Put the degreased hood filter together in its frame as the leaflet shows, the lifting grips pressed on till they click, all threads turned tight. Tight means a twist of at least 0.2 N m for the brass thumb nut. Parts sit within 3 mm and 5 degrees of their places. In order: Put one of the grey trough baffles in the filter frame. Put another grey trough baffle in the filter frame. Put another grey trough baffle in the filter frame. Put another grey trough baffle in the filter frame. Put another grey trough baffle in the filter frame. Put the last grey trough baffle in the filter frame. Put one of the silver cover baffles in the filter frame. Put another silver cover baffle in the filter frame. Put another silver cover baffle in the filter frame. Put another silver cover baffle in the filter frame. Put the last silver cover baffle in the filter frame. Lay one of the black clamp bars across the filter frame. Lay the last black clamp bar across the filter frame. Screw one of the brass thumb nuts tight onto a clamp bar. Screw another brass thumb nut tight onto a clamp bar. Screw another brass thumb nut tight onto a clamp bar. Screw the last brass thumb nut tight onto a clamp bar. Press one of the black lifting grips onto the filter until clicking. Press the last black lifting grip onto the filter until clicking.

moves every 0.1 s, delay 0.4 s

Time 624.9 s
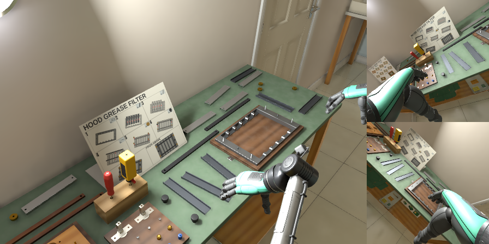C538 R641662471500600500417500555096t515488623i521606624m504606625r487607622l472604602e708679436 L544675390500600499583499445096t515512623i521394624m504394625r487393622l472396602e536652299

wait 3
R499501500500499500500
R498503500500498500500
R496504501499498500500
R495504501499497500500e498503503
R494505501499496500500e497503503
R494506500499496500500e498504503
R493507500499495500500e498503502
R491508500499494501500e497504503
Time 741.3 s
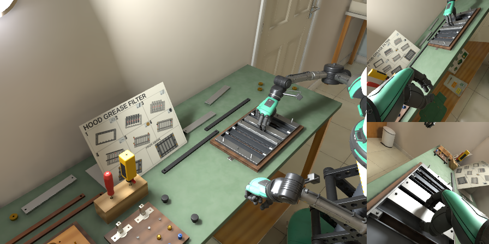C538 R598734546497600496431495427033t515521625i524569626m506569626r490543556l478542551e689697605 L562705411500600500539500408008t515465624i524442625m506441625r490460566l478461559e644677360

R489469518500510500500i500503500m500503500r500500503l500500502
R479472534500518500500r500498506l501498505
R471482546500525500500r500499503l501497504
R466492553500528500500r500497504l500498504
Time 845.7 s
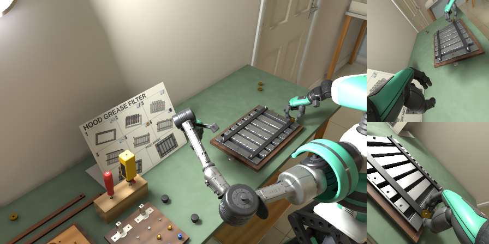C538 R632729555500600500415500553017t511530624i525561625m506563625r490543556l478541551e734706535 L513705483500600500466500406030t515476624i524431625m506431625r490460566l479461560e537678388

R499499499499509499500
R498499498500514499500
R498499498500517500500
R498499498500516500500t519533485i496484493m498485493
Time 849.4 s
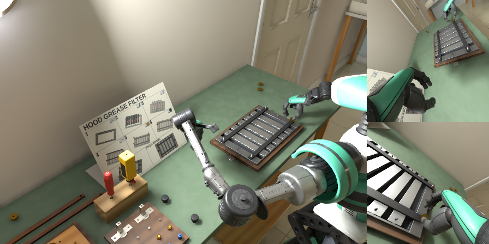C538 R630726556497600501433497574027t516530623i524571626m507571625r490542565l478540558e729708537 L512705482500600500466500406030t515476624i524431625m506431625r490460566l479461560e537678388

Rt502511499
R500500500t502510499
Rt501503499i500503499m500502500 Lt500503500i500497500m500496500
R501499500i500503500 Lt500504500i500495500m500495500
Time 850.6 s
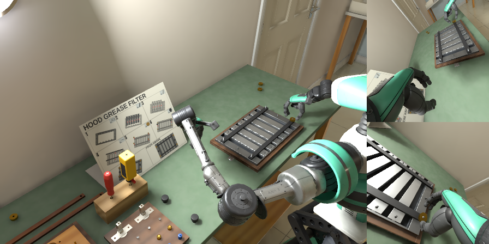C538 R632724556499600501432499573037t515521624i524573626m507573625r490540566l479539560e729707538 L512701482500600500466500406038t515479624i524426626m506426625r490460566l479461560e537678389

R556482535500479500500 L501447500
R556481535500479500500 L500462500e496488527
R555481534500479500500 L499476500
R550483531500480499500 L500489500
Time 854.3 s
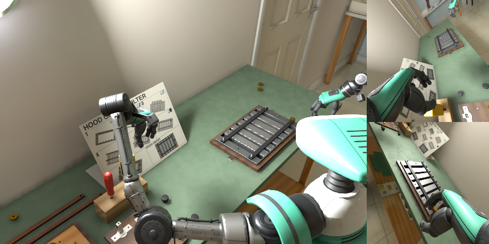C538 R650704524501600501403501523037t515521624i524573626m507573625r490540566l479539560e714681452 L468664440500600500455500411038t515479624i524426626m506426625r490460566l479461560e478675367

B479555487
B480553488
B481551488
B482549489
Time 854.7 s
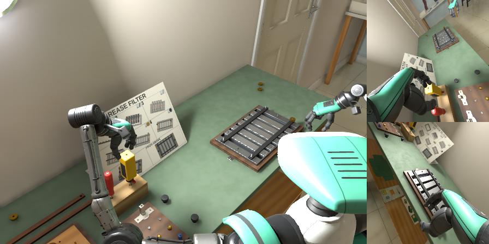C538 R637704504501600501404501527037t515521624i524573626m507573625r490540566l479539560e699681431 L453664427500600500452500412038t515479624i524426626m506426625r490460566l479461560e460675354

B483546490
B484543491
B485539491
B486536491
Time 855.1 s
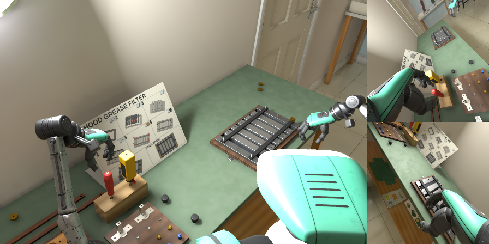C538 R625704486501600501405501530037t515521624i524573626m507573625r490540566l479539560e684681411 L438664415500600500449500414038t515479624i524426626m506426625r490460566l479461560e443675343

B488532492
B489528494
B490524495
B492520496
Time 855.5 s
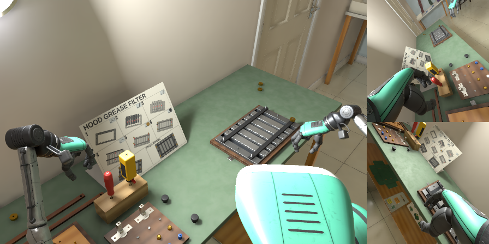C538 R615704472501600501406501533037t515521624i524573626m507573625r490540566l479539560e672681395 L426664407500600500446500416038t515479624i524426626m506426625r490460566l479461560e429675334

B494515496
B496511497
B498507498
hold
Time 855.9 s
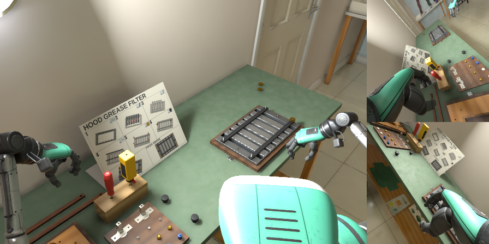C538 R608704463501600501406501535037t515521624i524573626m507573625r490540566l479539560e663681385 L418664401500600500445500417038t515479624i524426626m506426625r490460566l479461560e420675328

hold
hold
hold
hold
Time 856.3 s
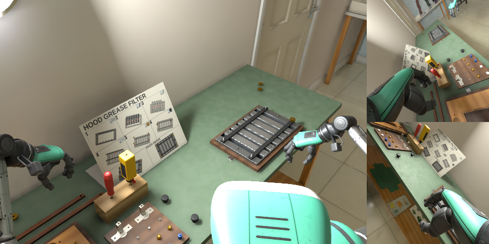C538 R605704459501600501406501535037t515521624i524573626m507573625r490540566l479539560e660681381 L415664399500600500444500417038t515479624i524426626m506426625r490460566l479461560e416675326

hold
hold
hold
L495504502500497500500
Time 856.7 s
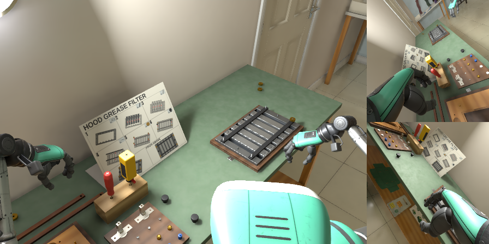C538 R605704459501600500406501535037t515521624i524573626m507573625r490540566l479539560e660681381 L415664399500600500444500417038t515479624i524426626m506426625r490460566l479461560e416675326

L488510504500493500500
L477520508500486500500
L467529511500480500500
L458537515500474500500
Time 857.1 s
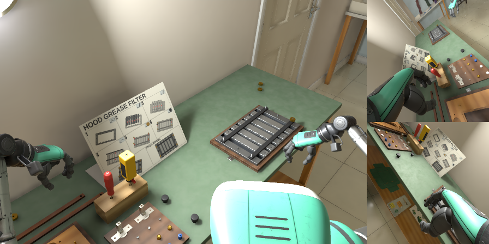C538 R605704459501600500406501535037t515521624i524573626m507573625r490540566l479539560e660681381 L415664399500600500444500417038t515479624i524426626m506426625r490460566l479461560e416675326

L453541517501471501500
L450544518501469501500
L449545518501468501500
L449545519500468501500
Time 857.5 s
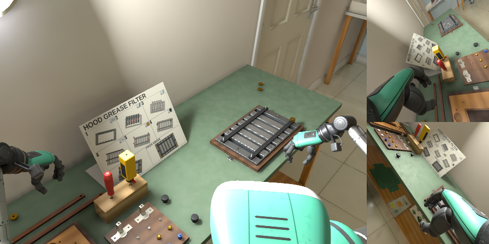C538 R605704459501600500406501535037t515521624i524573626m507573625r490540566l479539560e660681381 L404673403500600499464499407038t515479624i524426626m506426625r490460566l479461560e415677323

L449545519500468501500
L449545519501468501500
L449545519501469501500
L450546518501469501500
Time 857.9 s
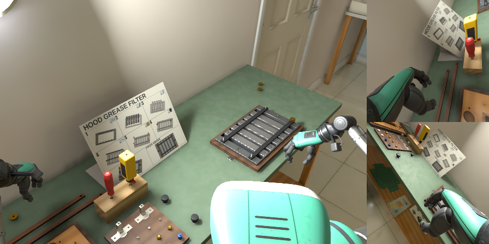C538 R605704459501600501406501535037t515521624i524573626m507573625r490540566l479539560e660681381 L384691410501600499506499400038t515479624i524426626m506426625r490460566l479461560e415681319

L454547517500471501500e508506533
L465548513500477502500
L477545509500485502500
L489537505500492502500
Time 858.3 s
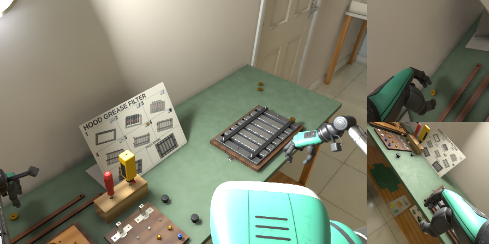C538 R605704459501600501406501535037t515521624i524573626m507573625r490540566l479539560e660681381 L364709418501600500548499412038t515480624i524426626m506426625r490460566l479461560e416685326

L496524502
L499511500
hold
hold
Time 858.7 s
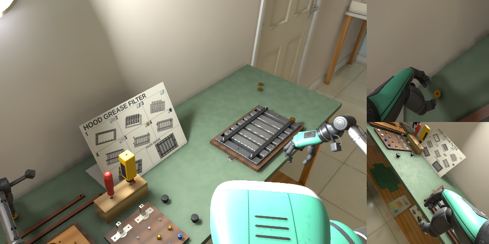C538 R605704460501600500406501535037t515521624i524573626m507573625r490540566l479539560e660681381 L351728422501600499570499429038t515480624i524426626m506426625r490460566l479461560e419688338

hold
hold
L500501500
L500502501
L501503501
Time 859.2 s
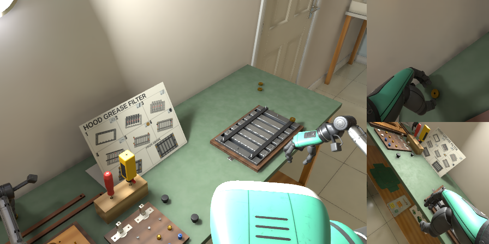C538 R605704459501600500406501535037t515521624i524573626m507573625r490540566l479539560e660681381 L350732423500600500571500430038t515480624i524426626m506426625r490460566l479461560e419690339

L501503501501500500500
L500504500
L500505500
L500505500
L500505500
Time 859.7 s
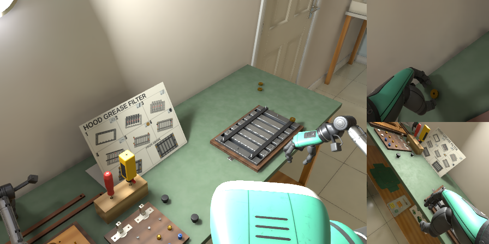C538 R605704459501600500406501535037t515521624i524573626m507573625r490540566l479539560e660681381 L351733423500600500571500430038t515480624i524426626m506426625r490460566l479461560e419690339

L500505500
L500505500
L500505500
L500505500
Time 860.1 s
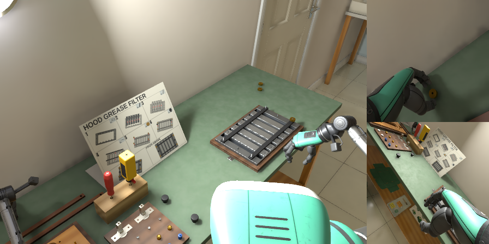C538 R605704459501600500406501535037t515521624i524573626m507573625r490540566l479539560e660681381 L351735423500600500571500430038t515480624i524426626m506426625r490460566l479461560e419691339

L500505500
L500505500
L500505499
L500505499
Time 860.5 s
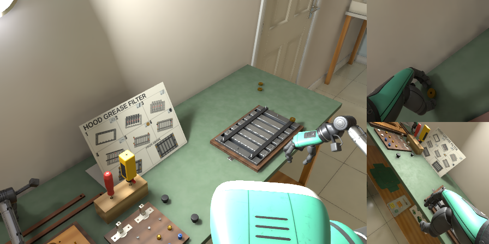C538 R605704459501600500406501535037t515521624i524573626m507573625r490540566l479539560e660681381 L351737423500600500571500430038t515480624i524426626m506426625r490460566l479461560e420692339

L500505500
L500505500
L500500500
hold
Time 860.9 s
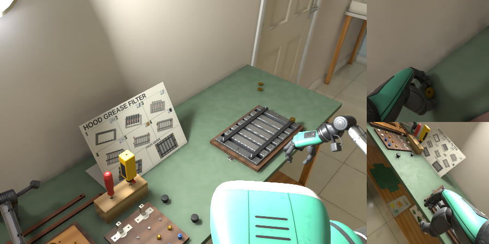C538 R605704459501600500406501535037t515521624i524573626m507573625r490540566l479539560e660681381 L351740423500600500571500430038t515480624i524426626m506426625r490460566l479461560e420693339

hold
hold
hold
hold
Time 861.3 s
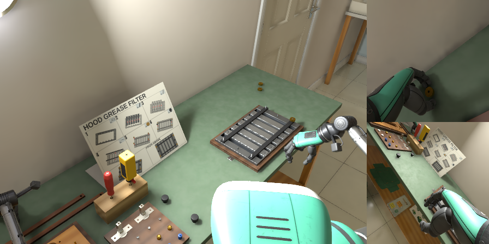C538 R605704459501600501406501535037t515521624i524573626m507573625r490540566l479539560e660681381 L351740423500600500571500430038t515479624i524426626m506426625r490460566l479461560e420693339

Lt500495500i500505500m500504500
hold
Li500505500m500504500
Lt500496500i500505500m500504500
Lt500496500i500505500m500504500
Lt500496500i500506500m500504500
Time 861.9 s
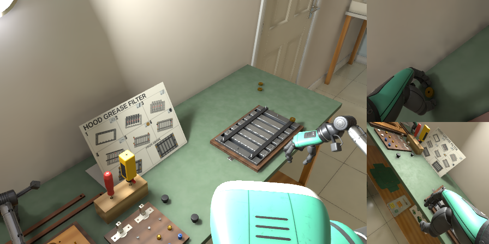C538 R605704459501600500406501535037t515521624i524573626m507573625r490540566l479539560e660681381 L351740423500600500571500430037t515479624i524427626m506427625r490460566l479461560e420693339

Lt500496500i500506500m500504500
L500500500t500496500i500506500m500504500
Lt499500500i500501500m500505500
Lt500496499i499502499m500501500
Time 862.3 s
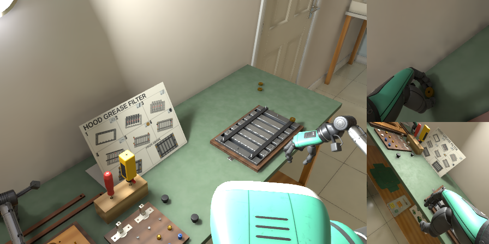C538 R605704459501600500406501535037t515521624i524573626m507573625r490540566l479539560e660681381 L351740423500600500571500430026t515474624i524435626m506433625r490460566l479461560e420693339

Lt501491497i499504498m500502498r500500498l500500498
Lt501487497i499506498m500503498r500500497
Lm500504498r500500497l501500497
Li499506498m500505498r500500497
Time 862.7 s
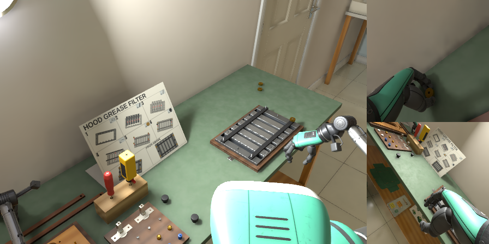C538 R605704459501600500406501535037t515521624i524573626m507573625r490540566l479539560e660681381 L351740423500600500571500430020t515473625i524439626m506436626r490460566l479461560e420693339

L500497500r500500497l501499498
L500491500r500500497l500500498
L500479500
L500465500r500499497l500500498
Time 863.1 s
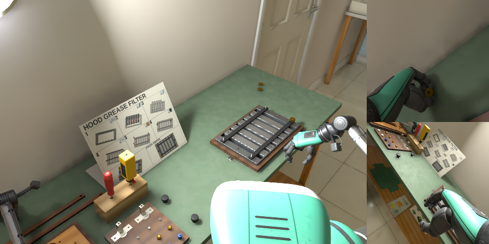C538 R605704459501600500406501535037t515521624i524573626m507573625r490540566l479539560e660681381 L351740423500600500571500430019t515471624i524439625m506436625r490460564l479461558e420693339

L500453500
L500444500r500499497l500499498
L501443500
L501447500499500499500
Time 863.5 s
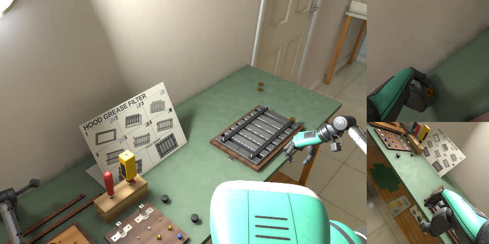C538 R605704459501600500406501535037t515521624i524573626m507573625r490540566l479539560e660681381 L351738423500600500571500430019t515471624i524439625m507436625r490460560l479460555e420692339

L500459500r499499499l500499499
L500472500
L500485500
hold
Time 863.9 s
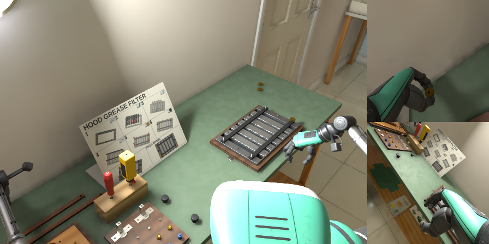C538 R605704459501600500406501535037t515521624i524573626m507573625r490540566l479539560e660681381 L351715423500600501571501430019t515471624i524439625m507436625r490459557l478459552e419685341

hold
L500500499
hold
hold
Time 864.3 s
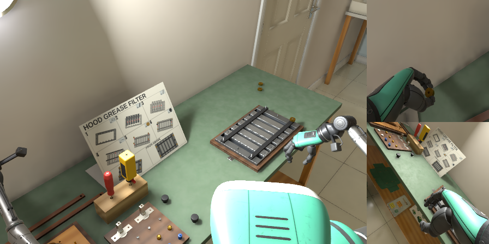C538 R605704459501600500406501535037t515521624i524573626m507573625r490540566l479539560e660681381 L351703423500600500571500430019t515471624i524439625m507436625r490458556l478458551e421678345

hold
B500497502
B501492505
B502485508
